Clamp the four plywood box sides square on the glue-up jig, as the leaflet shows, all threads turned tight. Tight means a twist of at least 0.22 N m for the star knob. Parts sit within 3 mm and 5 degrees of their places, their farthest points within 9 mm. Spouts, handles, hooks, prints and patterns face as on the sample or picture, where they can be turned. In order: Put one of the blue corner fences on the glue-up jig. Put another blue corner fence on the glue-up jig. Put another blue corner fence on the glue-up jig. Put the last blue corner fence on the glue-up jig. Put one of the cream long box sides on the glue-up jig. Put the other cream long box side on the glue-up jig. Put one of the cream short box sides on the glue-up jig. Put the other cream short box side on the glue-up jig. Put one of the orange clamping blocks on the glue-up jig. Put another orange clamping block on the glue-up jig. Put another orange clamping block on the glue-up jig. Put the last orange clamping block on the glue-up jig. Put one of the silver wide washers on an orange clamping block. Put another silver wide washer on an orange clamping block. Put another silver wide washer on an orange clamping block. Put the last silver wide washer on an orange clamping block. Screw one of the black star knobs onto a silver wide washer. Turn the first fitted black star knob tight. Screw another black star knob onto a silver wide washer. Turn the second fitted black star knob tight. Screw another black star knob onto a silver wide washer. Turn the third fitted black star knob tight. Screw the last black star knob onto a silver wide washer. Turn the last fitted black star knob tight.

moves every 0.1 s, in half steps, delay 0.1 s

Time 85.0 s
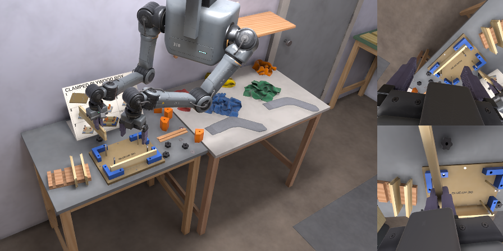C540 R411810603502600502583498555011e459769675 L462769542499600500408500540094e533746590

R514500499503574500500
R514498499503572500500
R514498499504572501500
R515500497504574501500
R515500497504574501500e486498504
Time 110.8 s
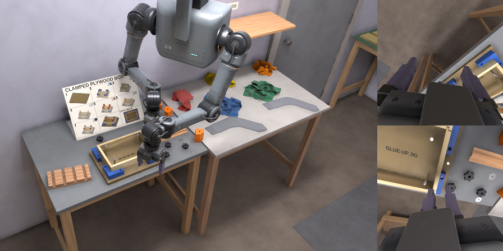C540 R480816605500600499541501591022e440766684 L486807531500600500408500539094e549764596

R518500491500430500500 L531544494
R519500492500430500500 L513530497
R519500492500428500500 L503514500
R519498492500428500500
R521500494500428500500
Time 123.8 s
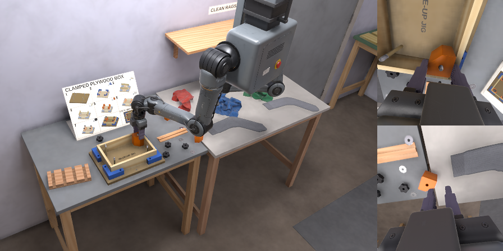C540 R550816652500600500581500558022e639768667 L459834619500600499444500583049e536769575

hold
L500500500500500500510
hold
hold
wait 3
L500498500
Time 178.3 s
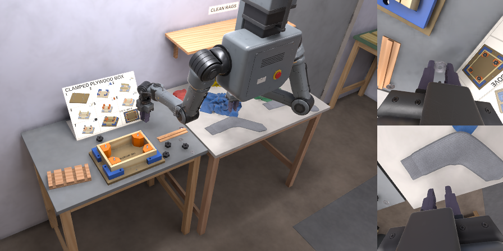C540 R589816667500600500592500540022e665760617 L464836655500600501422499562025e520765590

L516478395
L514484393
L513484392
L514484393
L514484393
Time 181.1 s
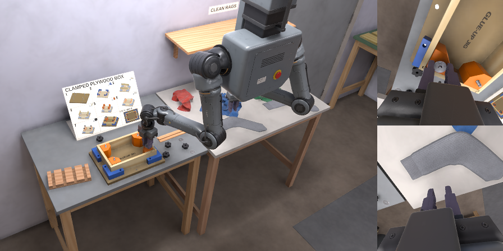C540 R589816667500600500592500540022e665760618 L473830596500600500422500562025e550767552

L500514500
L500510500
hold
L500502500
hold
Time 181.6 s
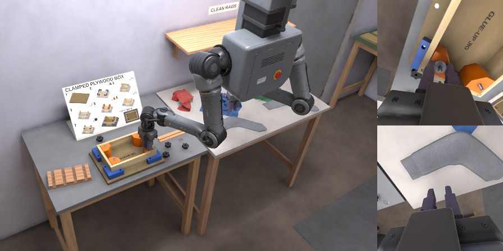C540 R589816667500600500592500540022e665760618 L473833596500600500422500562025e551767554

hold
L500500500500500500513
hold
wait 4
L500498500
L502484501500502500500
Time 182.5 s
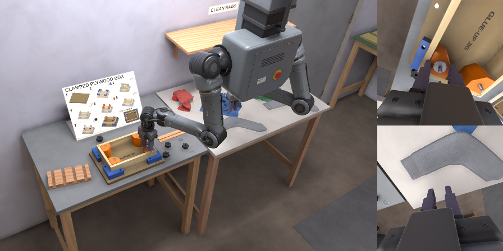C540 R589816667500600500592500540022e665760618 L473833596500600500422500562038e550767554

L506470502
L519462505500506500503
L538464510500514500500
L560482518500522500500
L579500523500528500500
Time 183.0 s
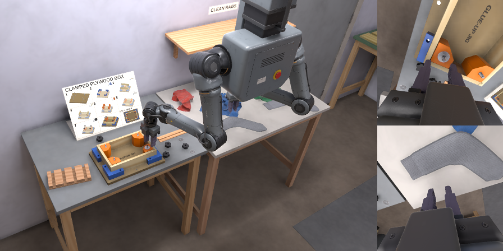C540 R589816667500600500592500540022e665760618 L477826597500600500426500567038e550766547

L591512527500532500503
L594514527500534500500
L593514529501534498500
L593514529501534498500
L594514530500534500500
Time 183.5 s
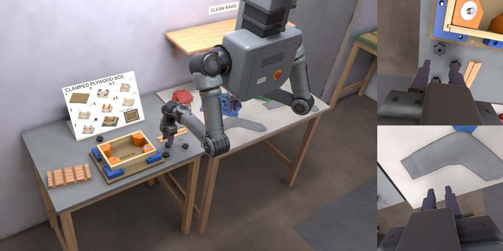C540 R589816667500600500592500540022e665760618 L504828606500600500451500587041e549760530

L594514527500534500500
L591518527501534498500
L588522528500532497500
L569532523501526498500
L549544516501518498500
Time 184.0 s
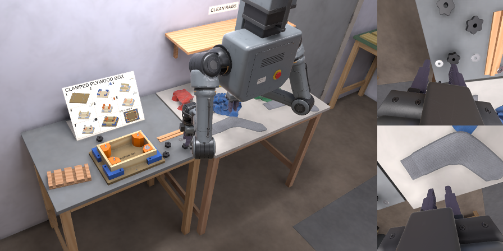C540 R589816667500600500592500540022e665760618 L527833612500600500479500598041e536760526

L532554511500512500500e515508517
L519554508500506500500e517506517
L506542502e522504510
L504528501
L500514500
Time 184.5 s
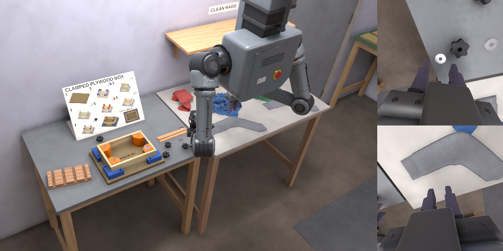C540 R589816667500600500592500540022e665760618 L535846615500600500489500599041e539762530

hold
hold
hold
L497514500
L494528501
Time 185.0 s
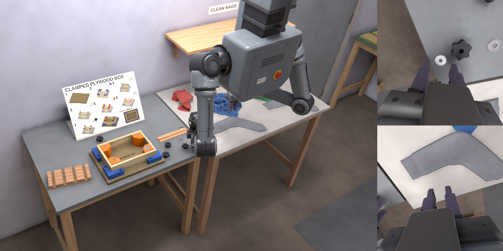C540 R589816667500600500592500540022e665760618 L535848615500600500489500599041e540762531

L497532500500502500500
L497526500
L498514499
hold
hold
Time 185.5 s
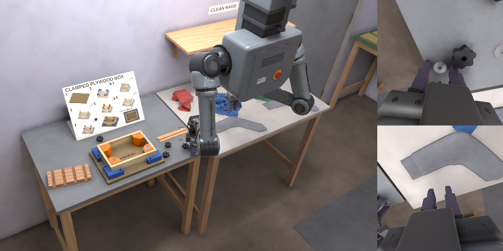C540 R589816667500600500592500540022e665760618 L534854615500600500489500599041e543763533

L500500500
L500500500500500500460
hold
hold
hold
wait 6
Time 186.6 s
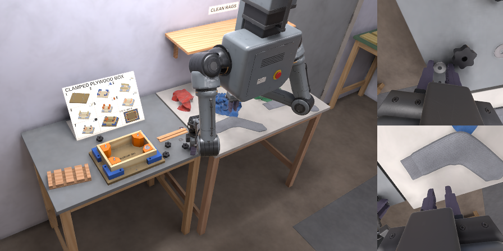C540 R589816667500600500592500540022e665760618 L535854615500600500489500599027e543763533

L499498502
L499484502
L494464501
L483440499
L469422500
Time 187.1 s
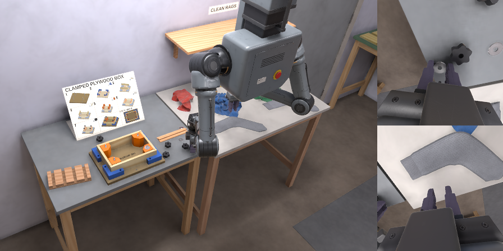C540 R589816667500600500592500540022e665760618 L533849615500600500489500599027e542762532

L443426503
L422442504
L408462505
L403478506
L400484506
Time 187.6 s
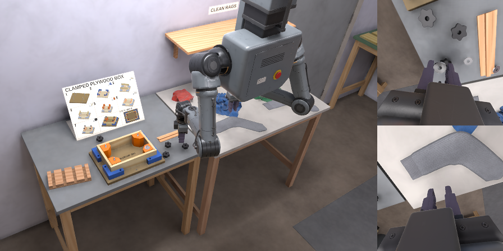C540 R589816667500600500592500540022e665760618 L512832616500600500489500599027e545763533

L398484505
L397484504
L398484505
L398486505
L398484505
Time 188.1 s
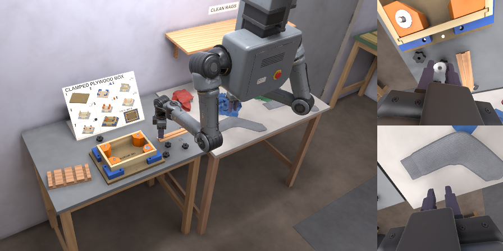C540 R589816667500600500592500540022e665760618 L483828617500600500489500599027e544768550

L401484505
L405486506
L419490504
L436494502
L463506501
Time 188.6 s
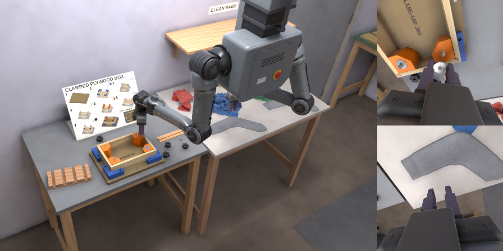C540 R589816667500600500592500540022e665760618 L461825618500600500489500599027e534770562

L484516500
hold
L500504500
hold
hold
L500506500
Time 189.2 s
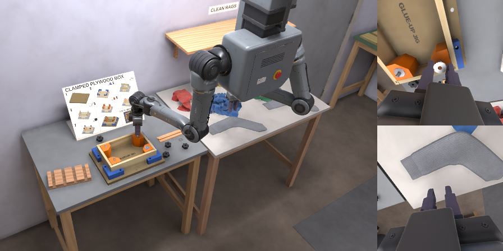C540 R589816667500600500592500540022e665760618 L458827618500600500489500599027e531770565

L500512500
L500514500
L500512500
hold
hold
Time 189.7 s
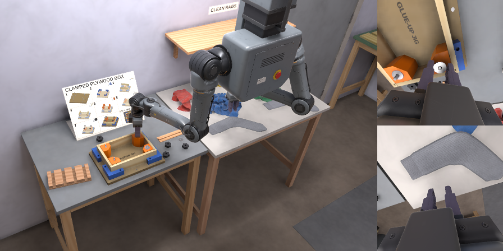C540 R589816667500600500592500540022e665760618 L458830618500600500489500599027e531770565

hold
L500508500
L500514500
L500514500
L500510500
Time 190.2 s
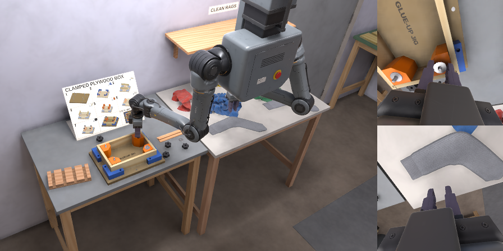C540 R589816667500600500592500540022e665760618 L458832618500600500489500599027e531770565

L500506500
hold
hold
L500500500500500500511
hold
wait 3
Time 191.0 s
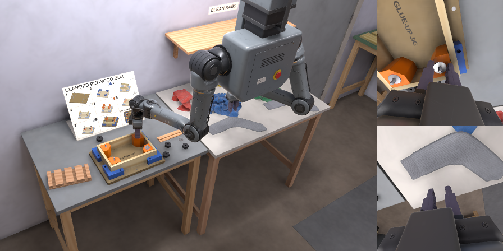C540 R589816667500600500592500540022e665760618 L458833618500600500489500599027e531770566

hold
L502498501
L503484503
L509470502500502500500
L527472509500510500500
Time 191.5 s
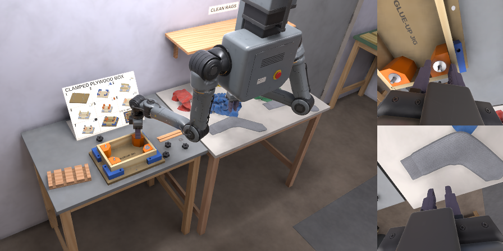C540 R589816667500600500592500540022e665760618 L458831619500600500490500599038e531770565

L549484516500518500503
L572498525500528500500
L591508530500534500500
L597514532500536500500
L599514534500538500500
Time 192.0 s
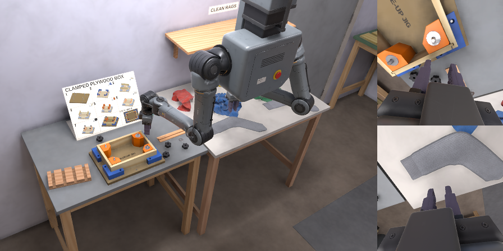C540 R589816667500600500592500540022e665760618 L477829625500600500513500599041e538769556

L598514535501538498500
L599514534501538498500
L599514534500536500500
L596514534500536500500
L583524528500532497500
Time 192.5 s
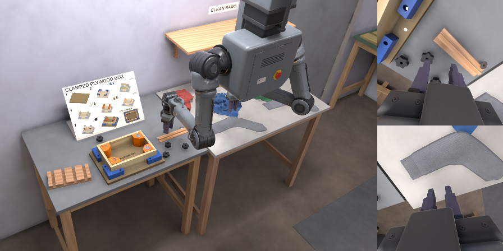C540 R589816667500600500592500540022e665760618 L504833634499600500547501588041e536768550

L568538524500526497500
L545550518501516498500
L525554510500510500500
L512544504
L502530501
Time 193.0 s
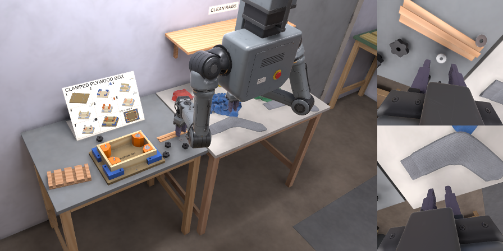C540 R589816667500600500592500540022e665760618 L517844639500600499562501578041e534769552

L501516498
hold
L500500500
hold
L500502500
L500514500
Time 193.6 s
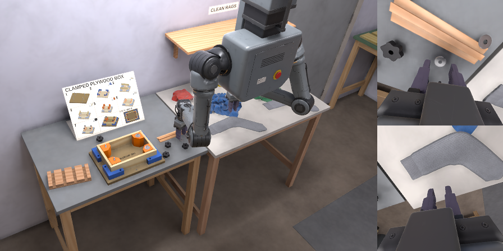C540 R589816667500600500592500540022e665760618 L518848639500600500562500578041e534769553

L500528500e493500505
L500530500e492500507
L498526499
L500514500
L502504501
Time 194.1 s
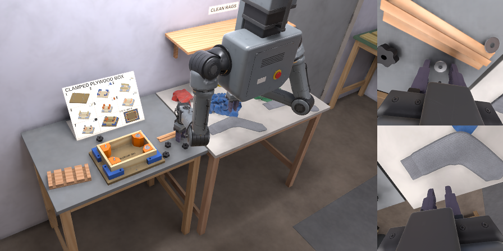C540 R589816667500600500592500540022e665760618 L517854639500600499562501578040e533769555

hold
hold
L500502500500500500460
hold
hold
hold
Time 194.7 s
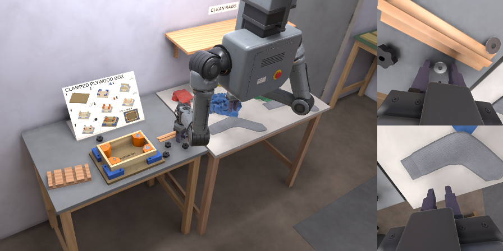C540 R589816667500600500592500540022e665760618 L518854639500600500562500578033e533769555

L498500499500500500500
hold
L500492500
L500474500
L494448498
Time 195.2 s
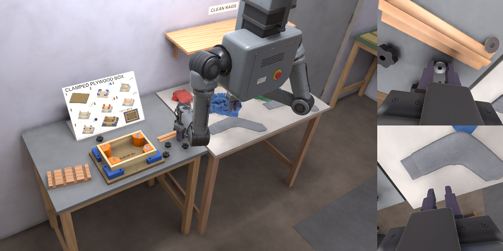C540 R589816667500600500592500540022e665760618 L518853639500600500562500578026e533769555

L485420493
L467414484
L445424473
L424444464
L412466460
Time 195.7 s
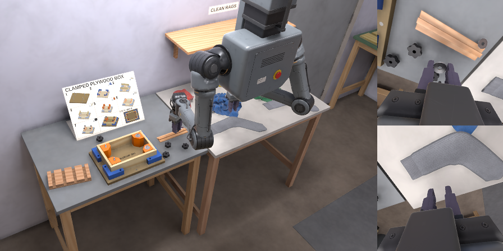C540 R589816667500600500592500540022e665760618 L508833635500600500563500578026e537768549

L407482456
L404486456
L403486455
L404486456
L404486456
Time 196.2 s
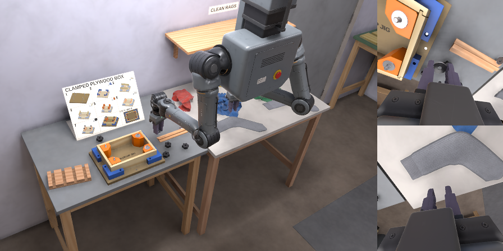C540 R589816667500600500592500540022e665760618 L482828622501600500562499578026e543768554

L404486456
L404486456
L403486455
L404484456
L404484456
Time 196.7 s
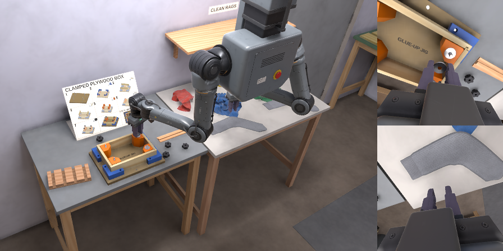C540 R589816667500600500592500540022e665760618 L456824610501600500562499578026e536770565

L404486456
L404486456
L404486456
L409488457
L424502464
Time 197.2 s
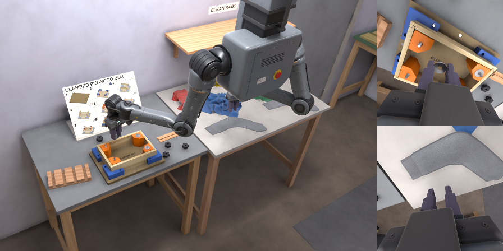C540 R589816667500600500592500540022e665760617 L430820597501600500562500578026e518768572

L445524473
L470536483
L488534493
L497524497
hold
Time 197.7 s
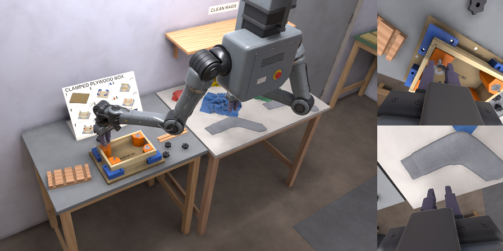C540 R589816667500600500592500540022e665760618 L419827592500600500562500578025e506766571

L500502500
hold
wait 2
L497502503
L493504505
L495506503
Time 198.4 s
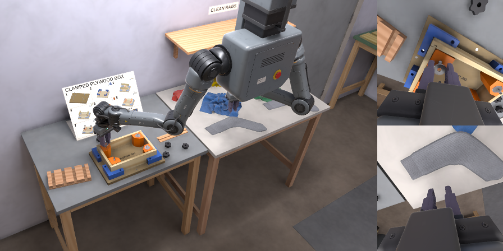C540 R589816667500600500592500540022e665760618 L419828593500600500562500578025e505765570

L499506502
L502510501
L502510501
L500506500
hold
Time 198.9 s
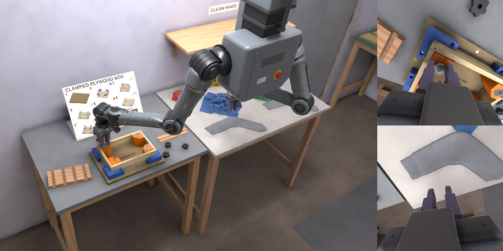C540 R589816667500600500592500540022e665760618 L418830593500600500562500578025e505765570

hold
hold
L500508500
L500516500
L500514500
L500510500
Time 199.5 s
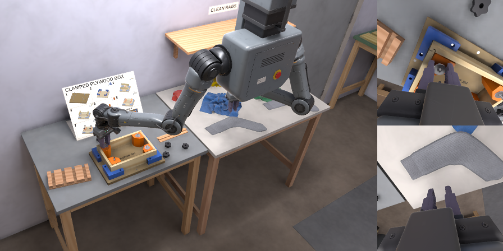C540 R589816667500600500592500540022e665760618 L418832593500600500562500578025e504765570

L500506500
hold
hold
L500500500500500500513
L500500500
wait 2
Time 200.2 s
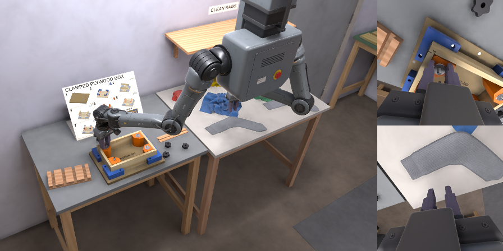C540 R589816667500600500592500540022e665760618 L418833593500600500562500578025e504765570

hold
hold
L500496500
L502482501
L505466504
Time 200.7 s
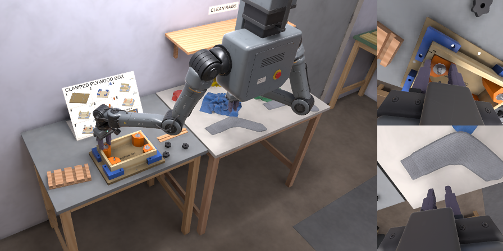C540 R589816667500600500592500540022e665760618 L418832593500600500562500578038e505765570

L520452514500502500503
L537448527500506500500
L558468542500510500500
L576490556500510500500
L586504562498512499503
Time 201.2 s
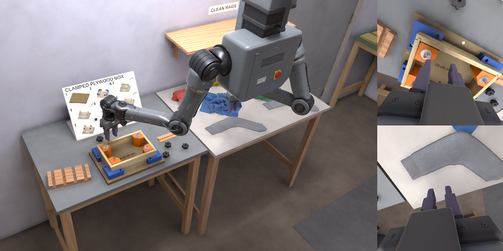C540 R589816667500600500592500540022e665760618 L431822602499600500567500574041e516768572

L585510564500512500500
L583510562501512498500
L585510564501512498500
L585510564500512500500
L585510564500512500500
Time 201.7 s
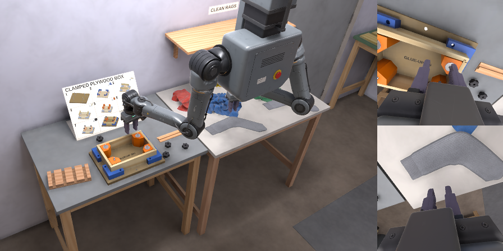C540 R589816667500600500592500540022e665760618 L454824620499600500575501566041e529770569

L583510562501512498500
L583508562501512498500
L586510562501512498500
L585510564500512500500
L583508562500512500500
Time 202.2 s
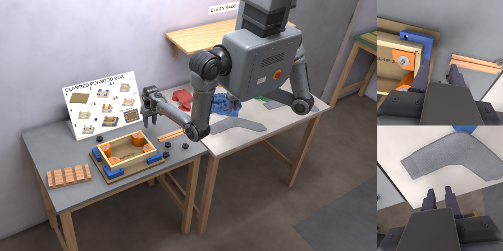C540 R589816667500600500592500540022e665760618 L478827637499600500582501557041e532770565

L583508562501512498500
L585510564501512498500
L585510564500512500500
L583508562500512500500
L582512561501512498500
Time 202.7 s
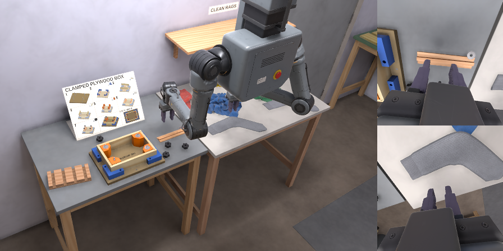C540 R589816667500600500592500540022e665760618 L499829653499600500588501548041e531770568

L577526557501510498500
L568542550500508500500
L548558536500506500500
L528564520501504498500
L512552507
